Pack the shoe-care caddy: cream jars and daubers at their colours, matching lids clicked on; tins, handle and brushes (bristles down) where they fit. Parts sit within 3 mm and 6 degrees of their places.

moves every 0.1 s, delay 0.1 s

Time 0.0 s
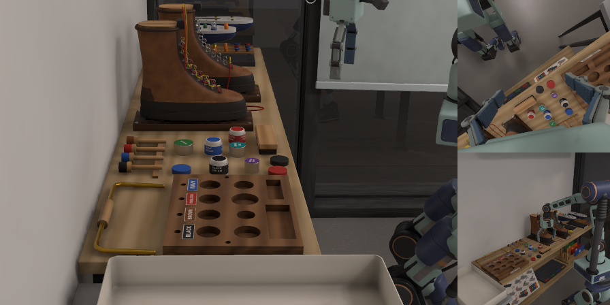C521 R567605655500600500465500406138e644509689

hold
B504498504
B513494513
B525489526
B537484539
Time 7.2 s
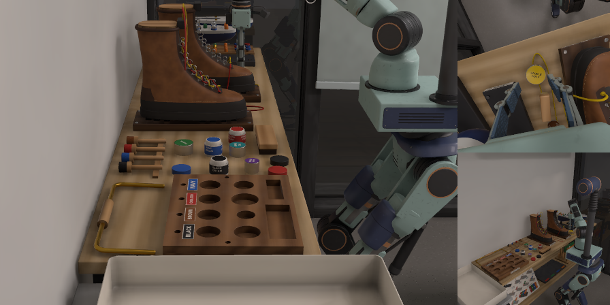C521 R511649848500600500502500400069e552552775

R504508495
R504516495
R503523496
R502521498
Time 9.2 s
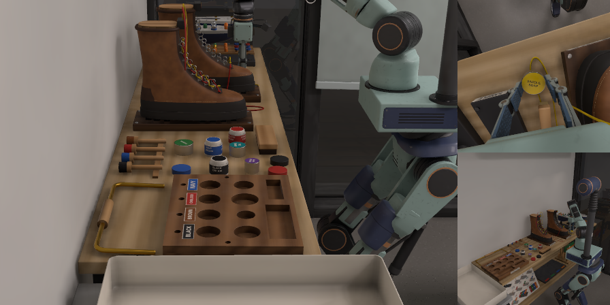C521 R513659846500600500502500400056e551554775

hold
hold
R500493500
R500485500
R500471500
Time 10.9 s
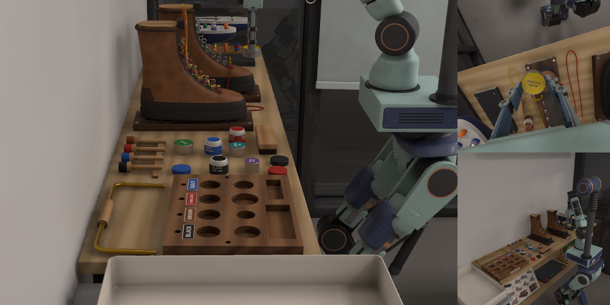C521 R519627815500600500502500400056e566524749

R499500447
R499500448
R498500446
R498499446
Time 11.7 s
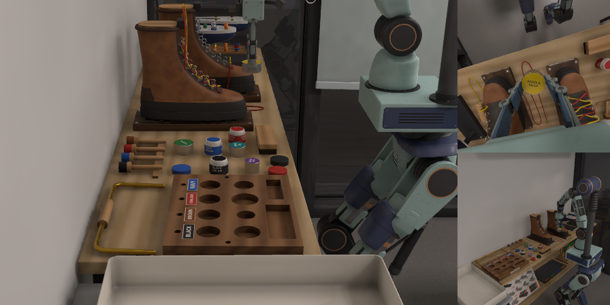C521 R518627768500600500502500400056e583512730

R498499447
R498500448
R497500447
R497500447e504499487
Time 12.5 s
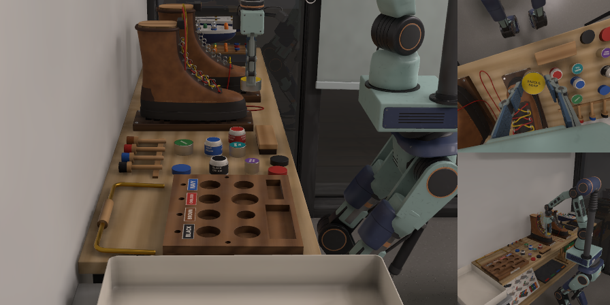C521 R516627721500600500502500400056e590510720

R497500448
R497501448
R498501448
R498501446
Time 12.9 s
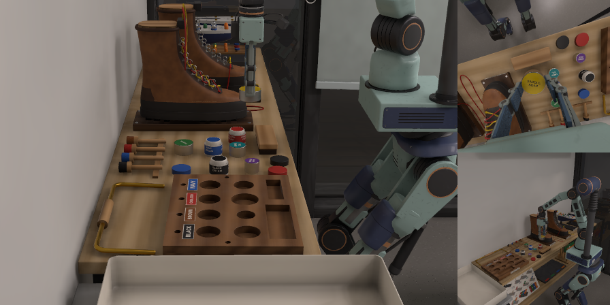C521 R515627698500600500502500400056e588512713

R497501446
R497502447
R498503448
R498503449e492512474
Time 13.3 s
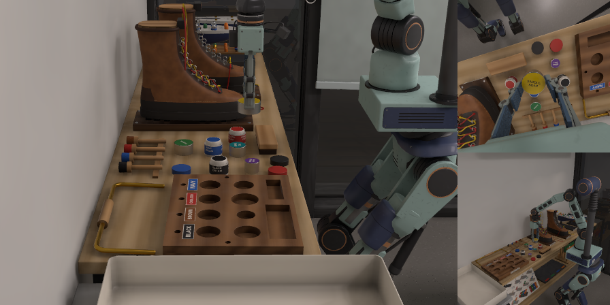C521 R514628674500600500502500400056e584515704

R497503448
R497504447
R497505447
R498506448
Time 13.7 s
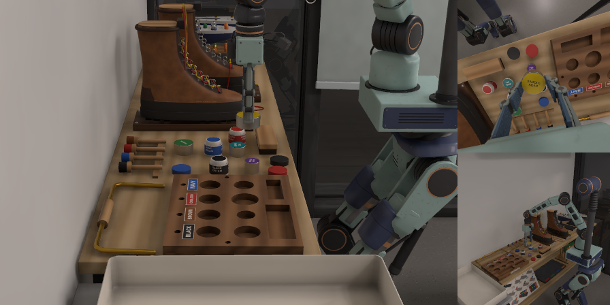C521 R512630651500600501502501400056e580522692

R498506447
R497508447
R497510448
R497513449
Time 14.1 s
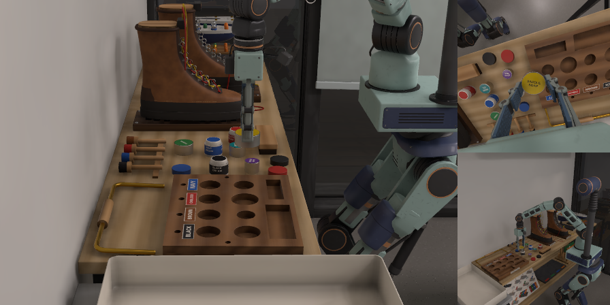C521 R511633628500600501502501400056e575532679

R498516450
R498521455
R498524462
R498523476
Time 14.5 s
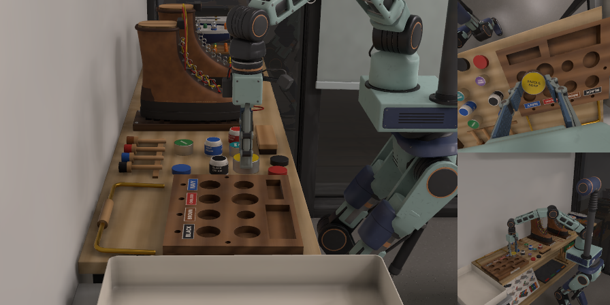C521 R510640606500600501502501400056e570548666

R498520488
R499513497
R500508500
hold
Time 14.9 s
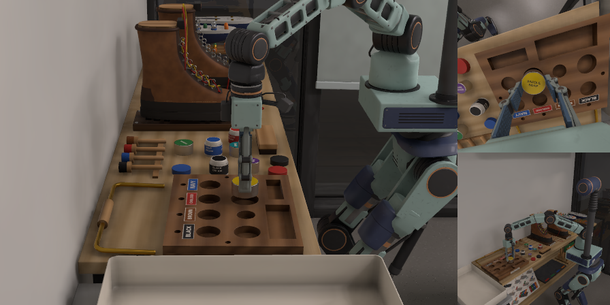C521 R510649599500600500502500400056e567557662

hold
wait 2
R499500500
hold
hold
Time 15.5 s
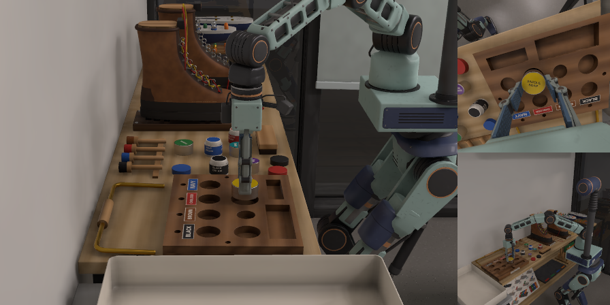C521 R510650599500600500502500400056e567557662

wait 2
R500502500
R500504500
R500505500
R500505500
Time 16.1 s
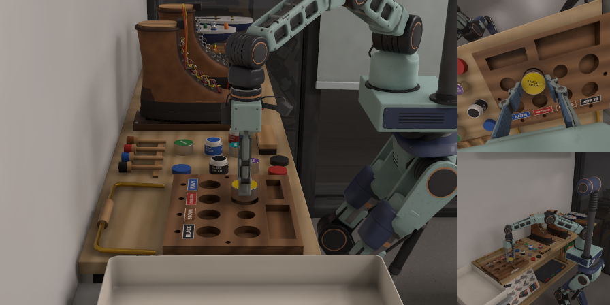C521 R510651599500600500502500400056e567557662

R500505500
R500505500
R500505501
R500505501
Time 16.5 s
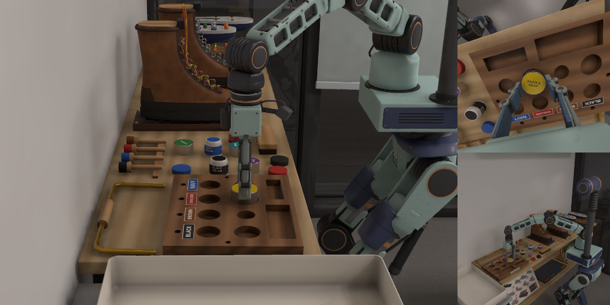C521 R510653599500600500502500400056e567558661

R500505500
R500505500
R500504500
R500503500
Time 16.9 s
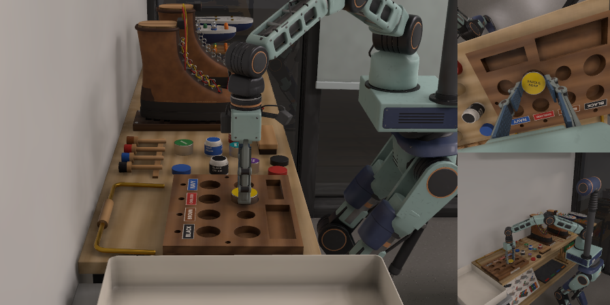C521 R510655599500600500502500400056e567559661

hold
hold
R500501500500500500510
hold
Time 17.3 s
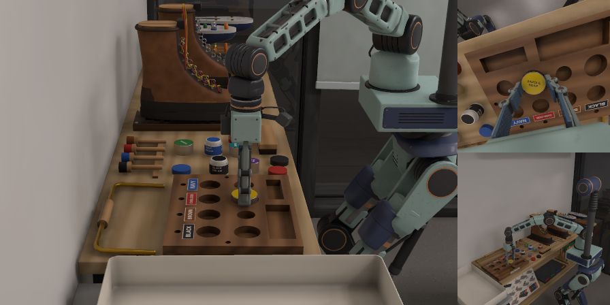C521 R510656599500600500502500400056e567559661

hold
hold
R500496500
R500490500
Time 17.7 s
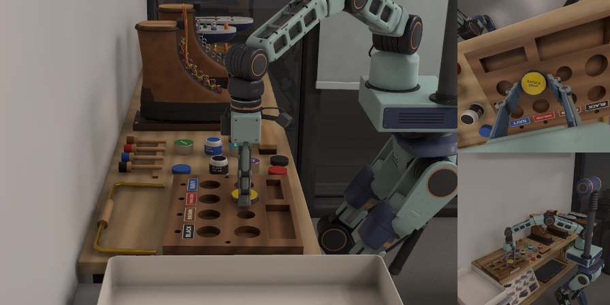C521 R510656599500600500502500400066e567559661

R500478501
R500465504
R500457514
R499459526
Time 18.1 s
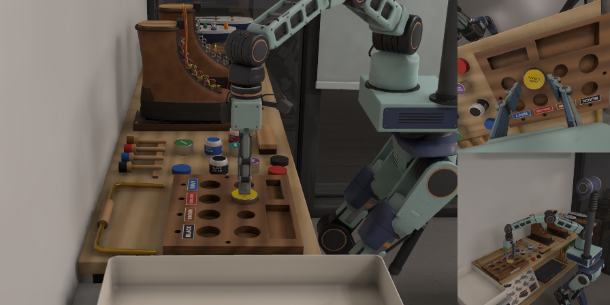C521 R510647600500600500502500400066e568555663

R499464535500501500500
R499471542e513465524
R498477548501501500500
R498482550501501500500
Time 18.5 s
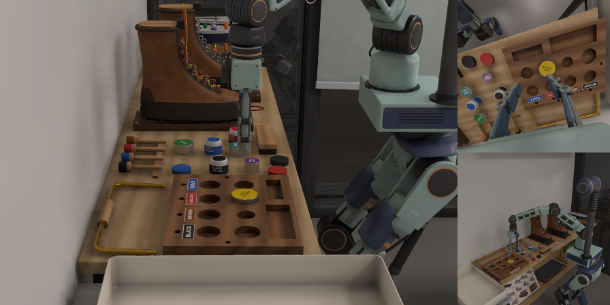C521 R509631615499600499501499400066e572539673

R498486552501501500477
R499490552
R498493553501501500500
R497494554501501501500
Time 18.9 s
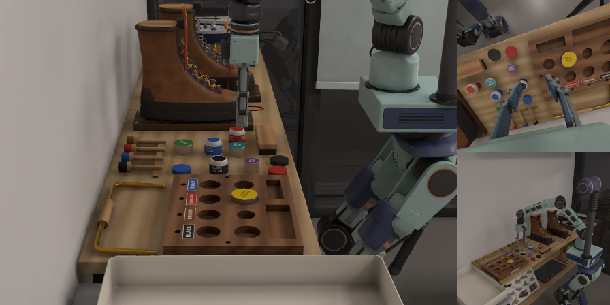C521 R509624637499600499500499400055e577526686

R498495553
R499497552
R498498554501501500500
R498499553
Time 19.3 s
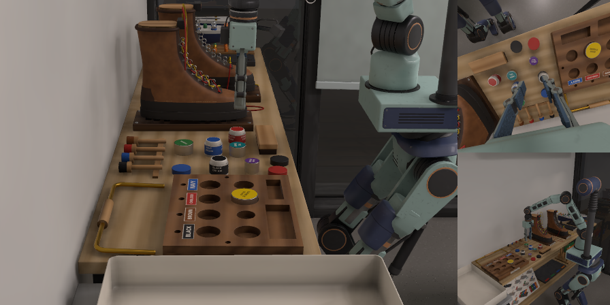C521 R508622661498600500499500400043e582518698

R498500554501501501500
R498500552
R498500553
R498500553500501500500
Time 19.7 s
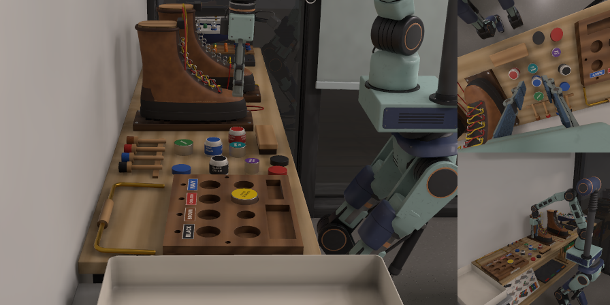C521 R507622685496600500498500400043e585514708

R498500553500501501500
R498500554501501501500
R498500554501501500500
R497500553501501500500
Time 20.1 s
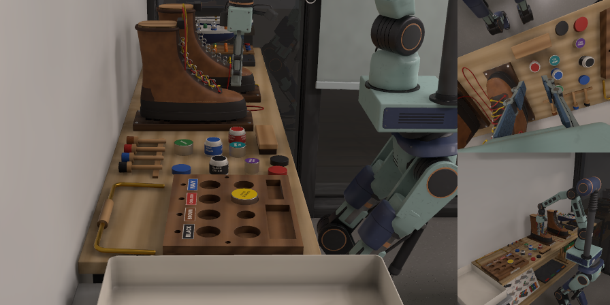C521 R506622708496600500497500400043e587512716

R498500553501501501500
R498500554
R498500553500501501500e493501507
R497500553
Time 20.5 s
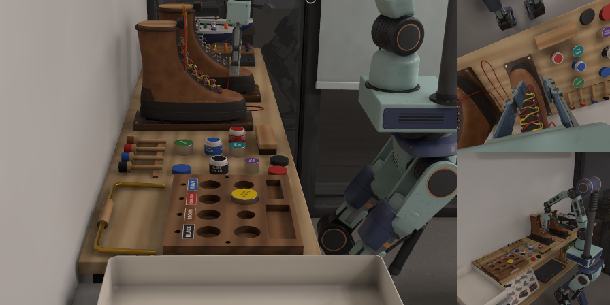C521 R505622732495600500495500400043e586512722

R498500553501501501500
R498500555
R498500553
R498500552501501500500
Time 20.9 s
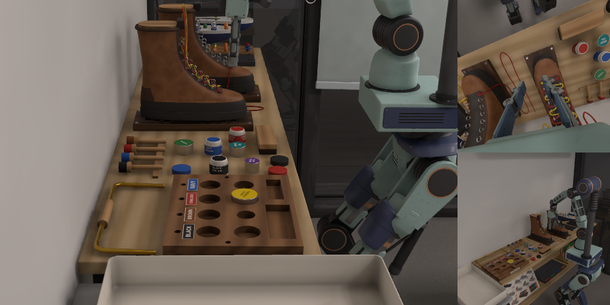C521 R504622756494600500494499400043e581513726

R498500554501501501500
R498500554500501501500
R498500553500501501500
R497500553501501501500
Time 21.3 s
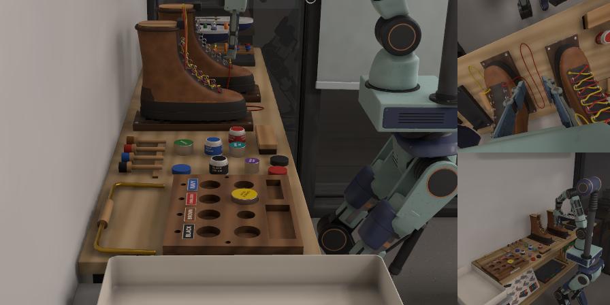C521 R503622779493600500493499400043e574517733

R497500554501501501500
R497500553
R497500554501501501500
R496500553e482520527
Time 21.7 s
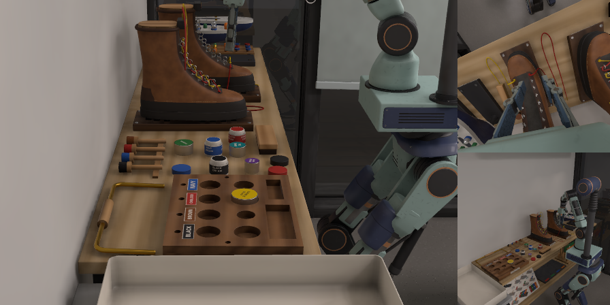C521 R502622803492600500492499400043e565523744

R495500554501501501500
R494501554
R493501554501501501500
R491500553501501502500
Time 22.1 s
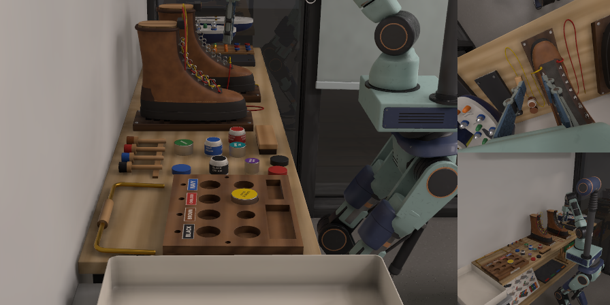C521 R500622827492600500491499400043e557534758

R481501542
R465503524
R461516509
R473535501
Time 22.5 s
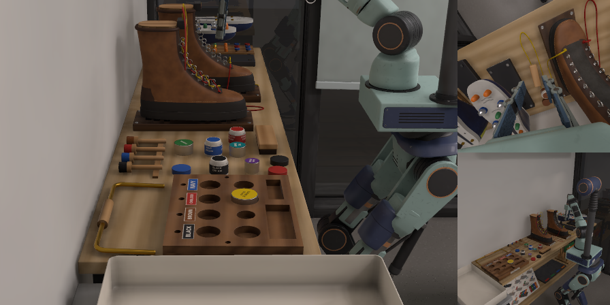C521 R491623845491600500490499401043e552552775

R486546500
R493547499
R496538499
R498526499
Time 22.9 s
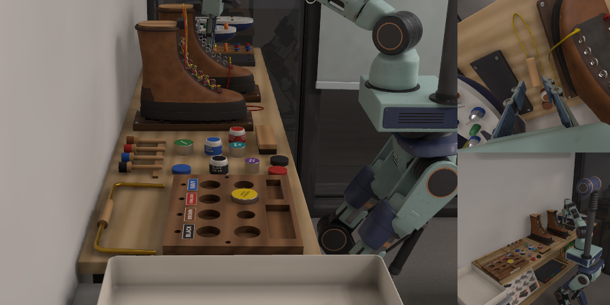C521 R484641845491600501490500401043e547563778

R500513501
R500505500
R500501500
hold
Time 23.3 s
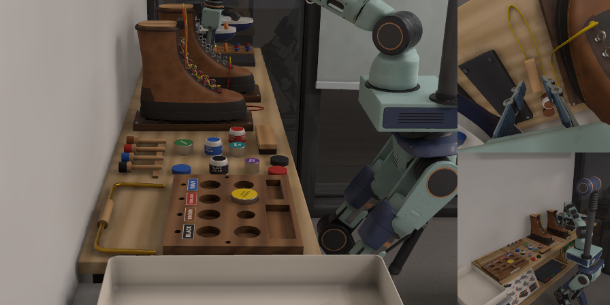C521 R483648845490599501490500401043e546565778

hold
hold
hold
R501500500
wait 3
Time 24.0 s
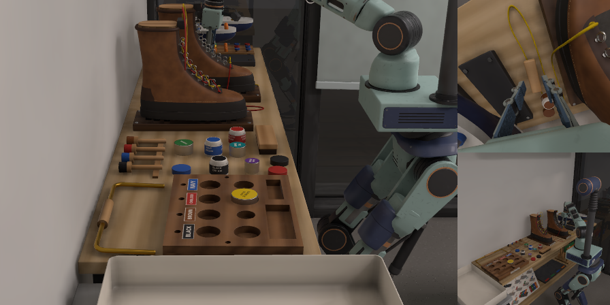C521 R483648845490599501490500401043e546564778

R501505500500502500500
R501511501500503500500
R499518501
R498522501500501500500
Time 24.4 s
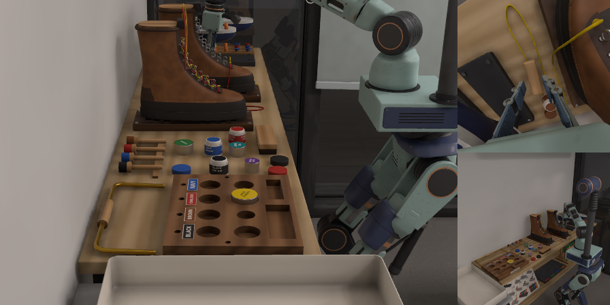C521 R484651845490599501487500401043e546565778

R499519500e495510500
R499513500e496508499
R499506500
hold
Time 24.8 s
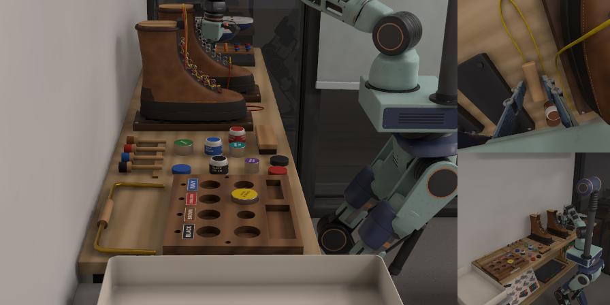C521 R483659845490600501486500401043e544569778

R500500500500500500479
hold
hold
hold
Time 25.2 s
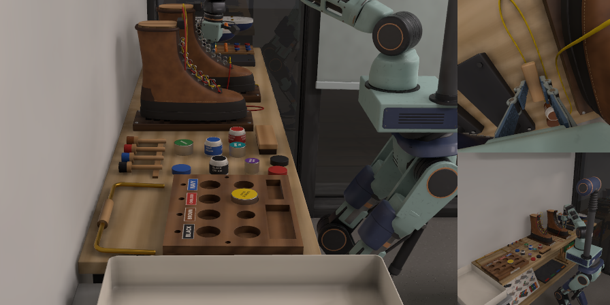C521 R483659845490600501486500401031e544570778

hold
hold
hold
hold
R500493499
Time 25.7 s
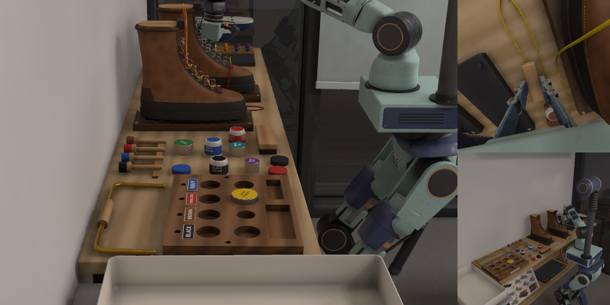C521 R483659845490600501486500401030e544570778

R501485499
R502472500
R503461500
R503453500
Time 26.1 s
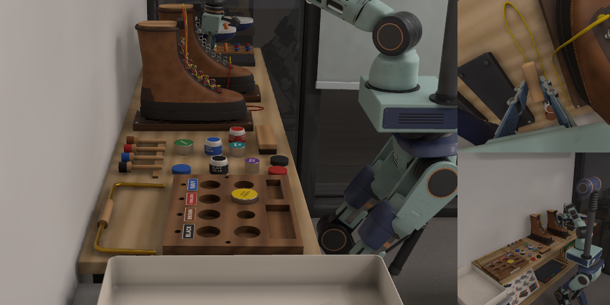C521 R484650845490599501486500401030e545566777

R505450500
R514454500
R526463501
R539480501
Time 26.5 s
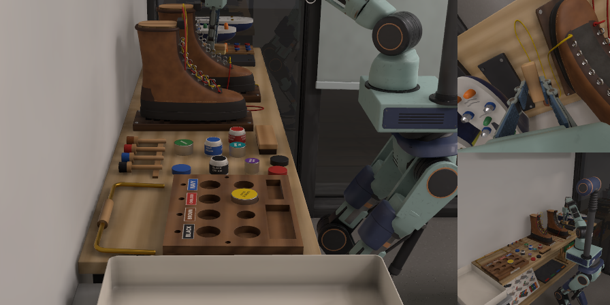C521 R488630845490599502486500401030e549557776

R548494500e518463485
R552500500e519467486
R549500496e519471487
R538500480499504499500
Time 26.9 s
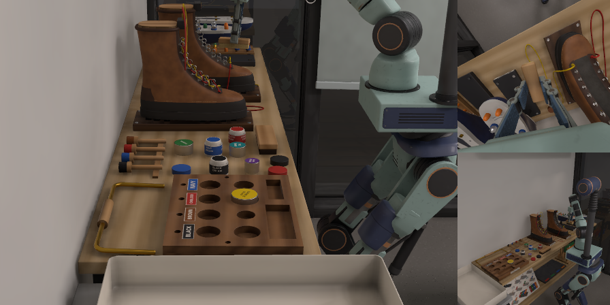C521 R509627845489599502486500401030e558541770

R524500461500507499500
R512500450500508499500
R507500447499509499500
R504500447499510499500
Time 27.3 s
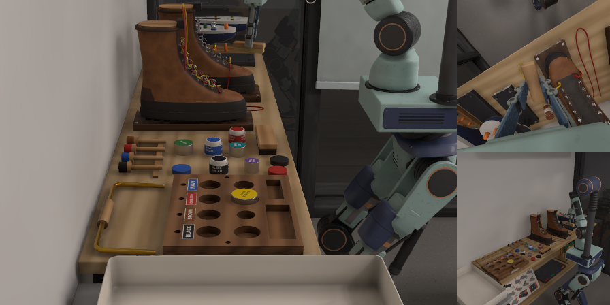C521 R519627828489599503476500403030e566527757

R503499447499509499500
R502500447499509499500
R502500448499509499500
R502500448499509499500
